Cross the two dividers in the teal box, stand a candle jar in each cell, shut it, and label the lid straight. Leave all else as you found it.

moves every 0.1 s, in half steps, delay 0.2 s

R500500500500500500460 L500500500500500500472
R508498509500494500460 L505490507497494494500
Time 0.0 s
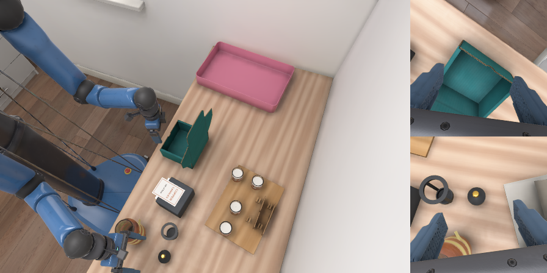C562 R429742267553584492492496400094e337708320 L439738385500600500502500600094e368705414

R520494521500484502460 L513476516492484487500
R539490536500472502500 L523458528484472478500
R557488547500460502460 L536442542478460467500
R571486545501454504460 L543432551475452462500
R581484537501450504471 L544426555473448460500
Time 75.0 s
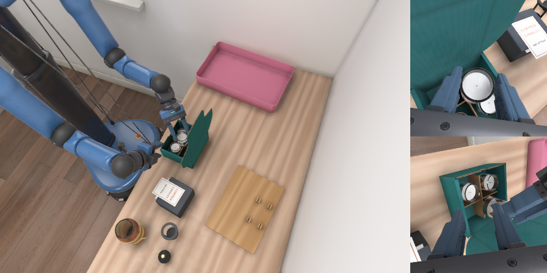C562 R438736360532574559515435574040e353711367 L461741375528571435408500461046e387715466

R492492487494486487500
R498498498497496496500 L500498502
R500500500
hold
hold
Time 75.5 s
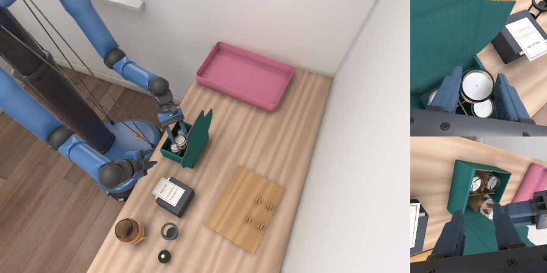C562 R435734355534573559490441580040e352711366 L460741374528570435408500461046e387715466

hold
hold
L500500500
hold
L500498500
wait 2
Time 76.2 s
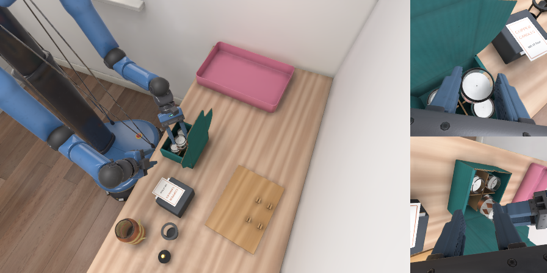C562 R435734355534573559490441580040e352711366 L461741373528570435408500461046e387715466

L517508495500498500500
L535522490500496500500
L529546491
L513566496
L504572499
L498566502
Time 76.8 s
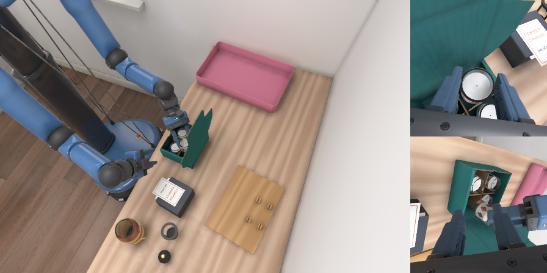C562 R435734354534573559490441580040e352711366 L466749372528571435409500460046e390713464

L496550503
L498532502500500500510
L500516500500500500507
hold
hold
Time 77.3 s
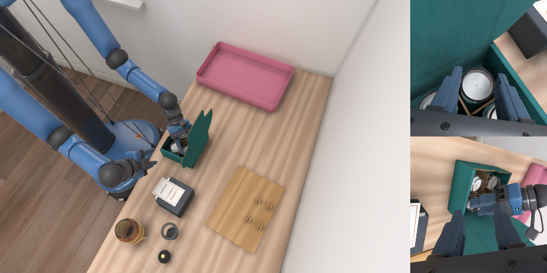C562 R435734355534573559490441580040e352711366 L466763372529570435409500459048e390713463

hold
hold
hold
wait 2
R511494494496488490500 L500478500
R526490487491474481500 L498456502502500500486
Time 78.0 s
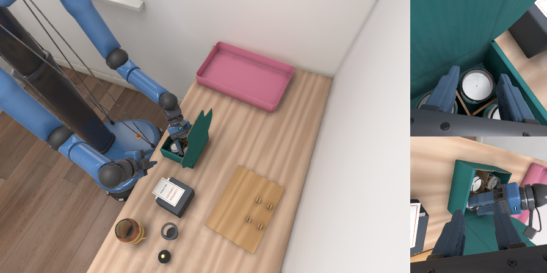C562 R435734355534573559490441580040e352711366 L466763372529570435409500459053e390713463

R543486478483460473500 L499440506505508495500
R556482472477448463500 L500432512510522486500
R563478467476442457500 L499436527517546471500
R565476466476440455500 L497448539525566459500
R562476469474442456500 L498454545528574452500
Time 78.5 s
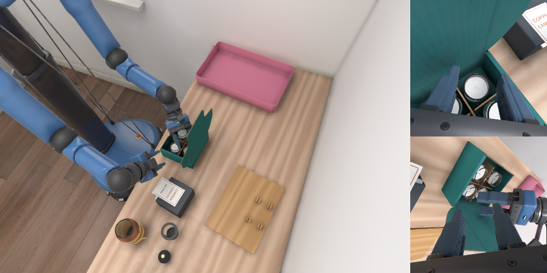C562 R446730349532573560449459576040e365702358 L466749374527572436405510472043e390714465

R556480472477448459500 L496454545528578450500
R541486479483460471500 L496454545526578453500
R526490485488474480500 L496452545524580453500
R513494492494488489500 L496454545522582453500
L496456545521582456500
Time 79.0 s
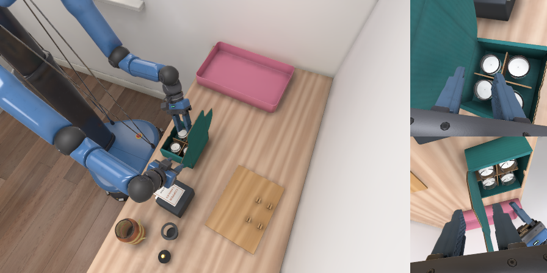C562 R461725342528574561411497546040e378687350 L465736386516579440426549545039e394713466

L500458547517584456500
L509462549515584457500
L519474550513586459500
L527482550511586459500
L537492548507586460500
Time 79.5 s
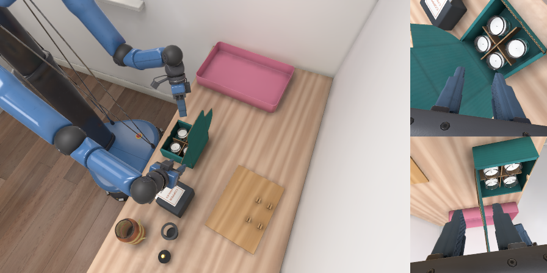C562 R462725341529574561410500543040e378687350 L465725400506584446506554584039e401710467

L544498543503588461500
L548500530499588462500
L552500517498588464500
L553498503494588465500
L553498489490588465500
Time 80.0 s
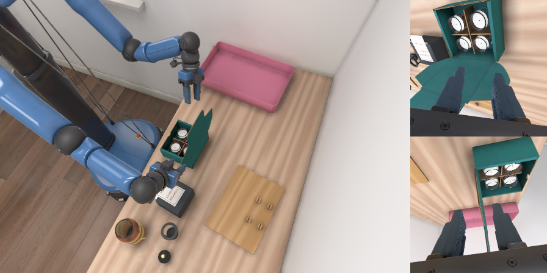C562 R462725341529574560410500543040e378687350 L477723411494586450582533546039e414703468

L552500485490586467500
L550498483491578471500
L538498487492560477500
L523500492495540483500
L510500498498520490500
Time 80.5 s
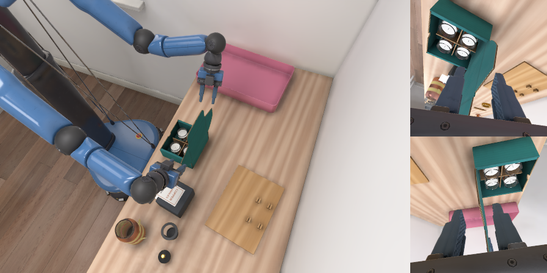C562 R462725341529574560410500543040e378687350 L491723408480586453595506470039e430686463

hold
L500498500500500500500
L500500500
hold
hold
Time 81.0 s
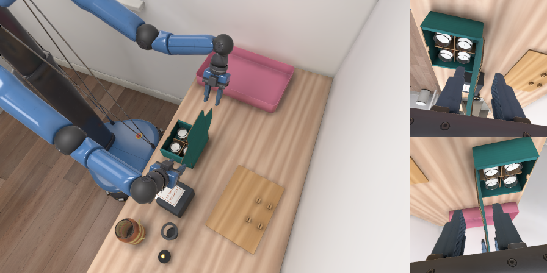C562 R462725341529574560410500543040e378687350 L493723407478586454590500457039e432684462

hold
R500508510500502500484 L495510495500502498484
R501520520 L492522489500504498500
R506528525498502498500 L491532483
R511528527 L491534481
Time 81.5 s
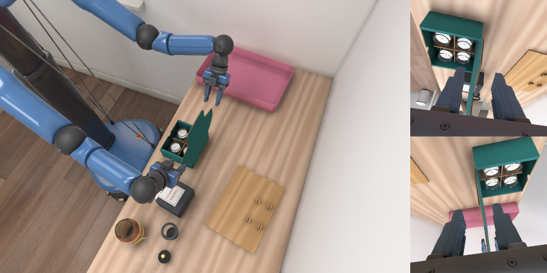C562 R462726342529574560410500544040e378688351 L493725406478586455590500456039e432684461

R510526523 L491530485500500498500
R507520517 L494522489
R504510510 L497512494
L498502498
hold
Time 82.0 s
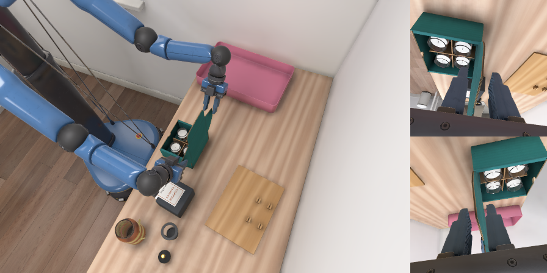C562 R464733348530575559410501544024e378690355 L491733402478586455589499455023e430686460

R500500498500500500476 L500498500500500500476
hold
R500498500
hold
hold
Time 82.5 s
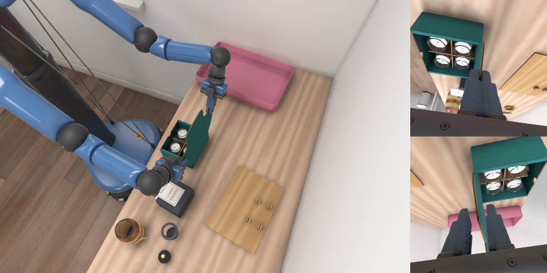C562 R464733348530575559410501544024e378690355 L491733402479587455589499455002e430686460

hold
hold
hold
R498500500500506500500 L496498503500496500500
R494500503500512500500 L494498503500490500500
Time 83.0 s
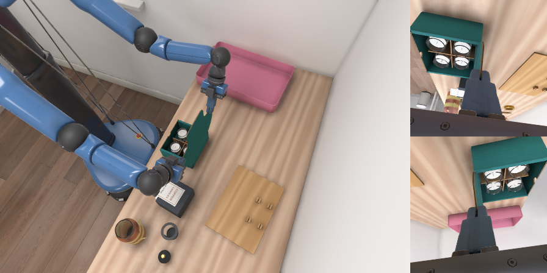C562 R464733348530575559410501544002e378690355 L491733402479587455590499456001e430686460

R491500506500520500500 L490500504500480500500
R487500508502528500500 L487498504500470500500
R486500511502538500500 L483500505500462502500
R484500513502544500500 L482500503500456502500
R483500517502550500500 L480500501500450500500
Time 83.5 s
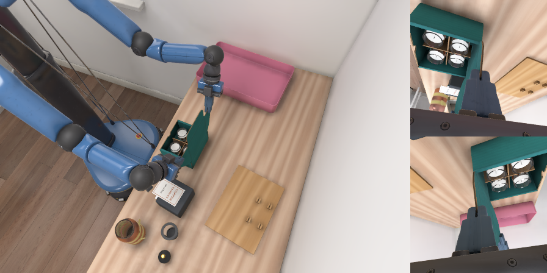C562 R462733350543574551423501564002e368701361 L489733403490586451597499477001e422695463

R483500521502554500500 L478500500500446502500
R486500525502558500500 L475500498500442502500
R488500526502560500500 L475500496500438500500
R489502528502560498500 L473502495498438498500
R489504530499560492500 L470504493495440495500
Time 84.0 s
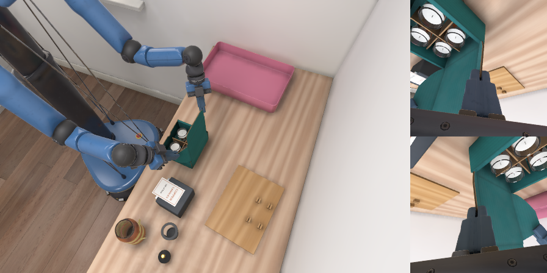C562 R458733355564574521467501594002e351714375 L482733403517586452595499530001e405708466

R487508533498558486500 L468506493490442492500
R484512535497556480500 L464510494487444486500
R482516534498552476500 L464514494483448483500
R481520532497546472500 L465518496478454481500
R483524529496538468500 L467520500476460480500
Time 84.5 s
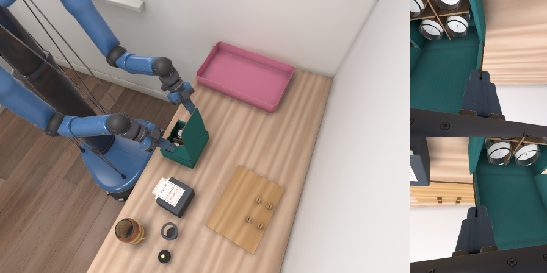C562 R454736364575562479523504597002e333720388 L473735401551577462564495577001e384717471

R484526525496532466500 L470524501476466478500
R483528519494524467500 L472526503477476476500
R482528515493516469500 L475526506479486475500
R484528511491508471500 L479526508482494477500
R485528507489502473500 L483524507486498476500
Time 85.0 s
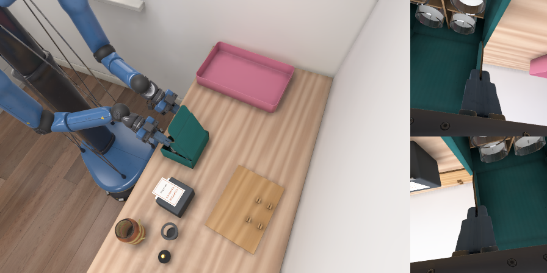C562 R449742371582534454549498587002e321721390 L465741402578553465540502592001e368721483

R486524502488498478500 L487522506490502477500
R490522500489496484500 L491518506493504481500
R494516499492496489500 L495512505496506487500
R494510499495496495500 L496508503499506492500
R498506498498498498500 L498504500501504496500
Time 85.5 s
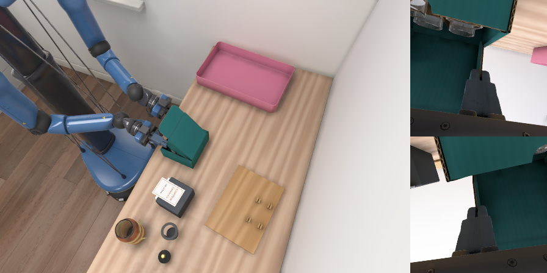C562 R446748372588512454547498588002e317721389 L462747404586532460542502591001e362721490

hold
hold
hold
hold
L500500500500500500500
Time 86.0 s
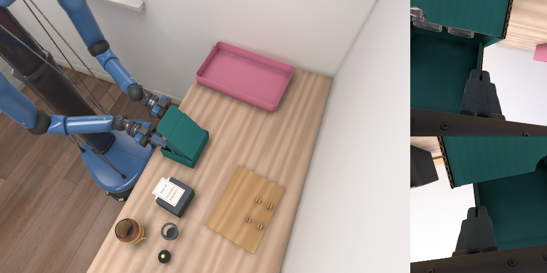C562 R445749372588510454546499589002e317721389 L461748404586531459543501590001e362721490

hold
hold
R500500498
L502500498500500500514
hold
L500500500
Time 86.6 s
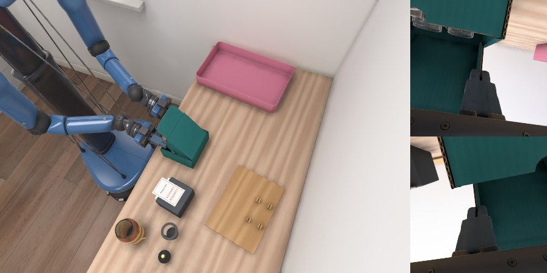C562 R445749372588510455546499589002e317721389 L461748404586531459543500590001e362721490

hold
L494496503
L478490512
L463480519501502506500
L449466519506504513500
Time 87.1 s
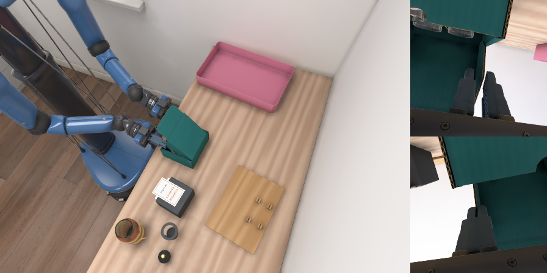C562 R445749372588510455546499589002e317721389 L460747404586531459543501590015e360721492

L444450514514506522484
L448434503520508531500
L458422489523512537500
L475416472525514536500
L493418461525512536500
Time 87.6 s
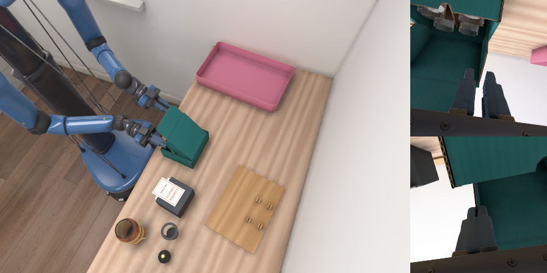C562 R445749372588511454546499589002e317721389 L446734408575552459548500588004e359720495

L512426451523510537500
L531444446520510533500
L549474445517508527500
L547504457514506520500
L521530480508504511500
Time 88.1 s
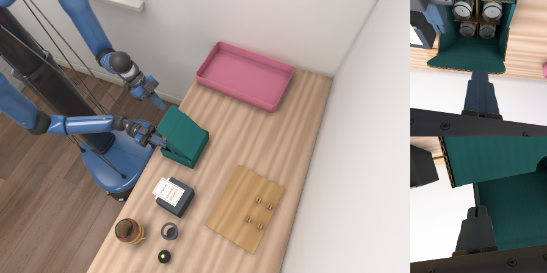C562 R445749372588511455546499589002e317721389 L449715395549580466558499582000e383715464

L492544501503500506500
L473542511505500507500
L468538512508500509500
L469540509508500509500
L473546507506500509500
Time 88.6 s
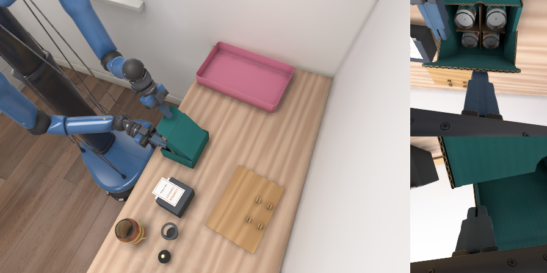C562 R445749372589510455546499589002e317721389 L450724393540587471560500580000e383715463

R502500500 L480548501505500507500
L487546498503500506500
L496542499
L502534500
L504518499
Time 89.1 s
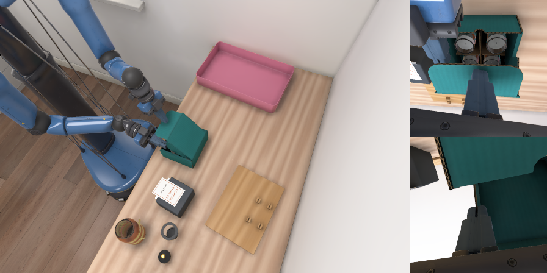C562 R445749372589510455545498589002e317721389 L445736393534590475560500580000e380717466

L502506500
hold
hold
R502500500498500502514
hold
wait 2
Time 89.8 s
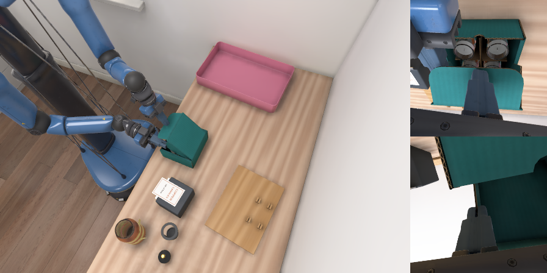C562 R445749372589510455545499589002e317721389 L445739393534590475560500580000e380717466

hold
hold
R494500503
R480498512
R465496510503500504500
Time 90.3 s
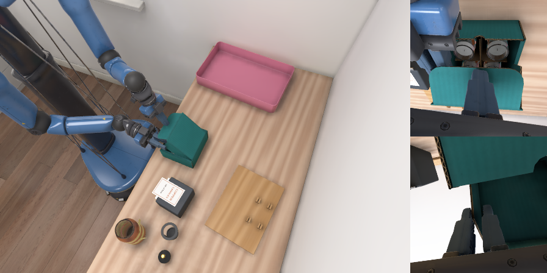C562 R445749373589511455546499589016e316721389 L445739393534591475560500580000e380717466

R459492497506502513500
R460488483510502523484
R474488468513500528500
R487488462515498530500
R493488459515498530500 L502502500
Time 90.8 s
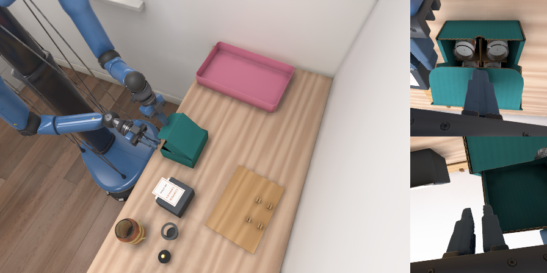C562 R435746370585527455546500589016e306720388 L445739393534591475560500580000e380717466

R505490461512492532500
R524486461512484532500
R534484462512480532500
R546484462512472534500
R560482461512458536500
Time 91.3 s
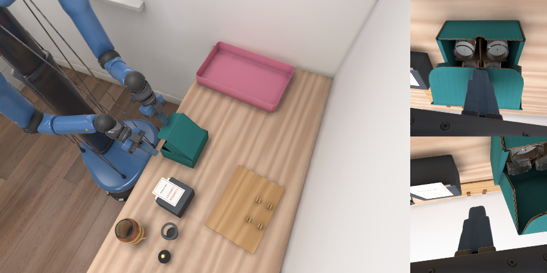C562 R438742358576557469537501593000e316721390 L445739393534591475560500580000e380717466

R569484474508444533500 L504508499
R568492496502434524500 L506516497
R566502515501428516500 L507520495
R561506524500424510500 L509518494
R559510538499426504500 L513516494
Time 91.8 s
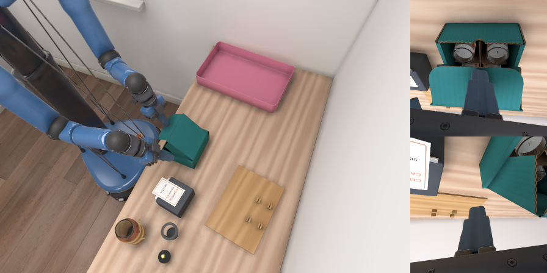C562 R456740354563576511483500598000e348715378 L446742393534591475560500580000e380717467

R558518555500428500500 L515514493
R552524568502436498500 L511510496
R544526576505448495500
R525526565505466495500
R503524540501482496500 L500500500
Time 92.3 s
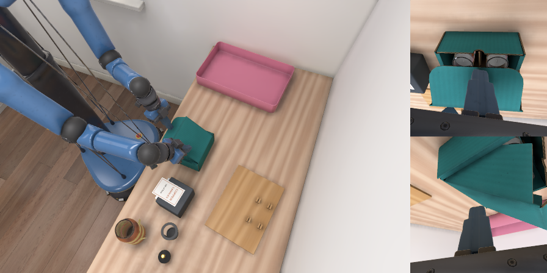C562 R471745370544576548427499569000e370703370 L449744391534591475560500580000e381716466

R493516519500492498500
hold
hold
hold
L498498500
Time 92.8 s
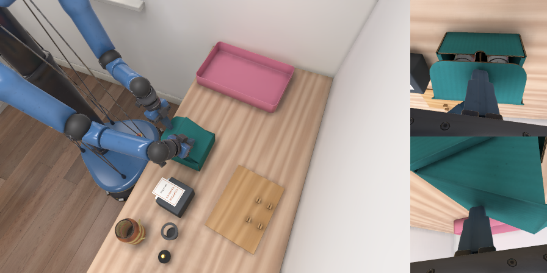C562 R472748376541575552422500562000e372702371 L448745391534591475560500580000e381716466

L489494506500498500500
L481494509500498498500
L489504506
L500518500500500500500
L506524499
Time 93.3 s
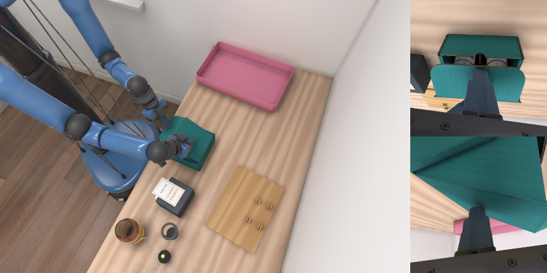C562 R472748376541575552422500562000e372702371 L446744392535590475559500581000e379717467

R500500500 L508526497500500502500
R500500500 L509524494
L513522494
L515520493
L519516491
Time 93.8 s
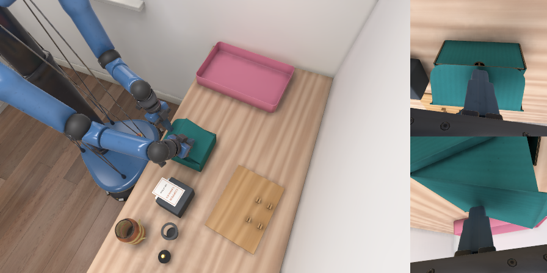C562 R471748376541575552422500562000e372702371 L448751391534591475559500581000e380717467

L521512490
L519510491
L509506494
hold
hold
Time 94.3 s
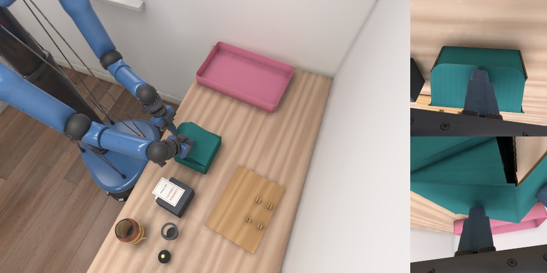C562 R472748376541575552422500562000e372702371 L453754389534591475559500581000e383716465

hold
L498500500 B501500500
L494500503 B503500500
L489502504 B506500500
L485502507 B509500500
